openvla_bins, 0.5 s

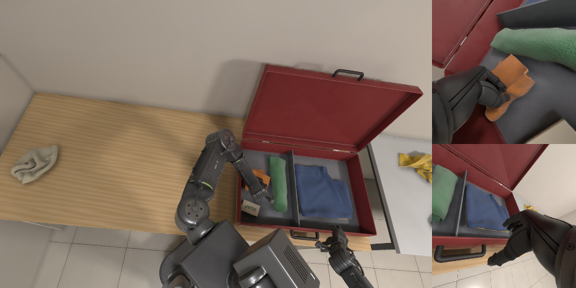R 476 394 967, -5 37 93, 63 -70 32, 71, tips 13 -2 105, 18 81 105, 3 81 105, -11 81 102, -23 82 89. L 205 234 1191, -16 53 83, -36 76 -55, 1, tips 12 -35 103, 15 -49 106, 4 -49 106, -10 -42 101, -23 -44 91. Base. Camera 1965, 12 -44 -89

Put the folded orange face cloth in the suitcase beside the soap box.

128 128 128 128 128 128 222 128 128 128 128 128 128 128 128 128 128 128 128 128 128 128 126 145 128 124 126 128 0 128 128 128 128 128 128 128 128 128 128 128 128 128 128 128 128 128 128
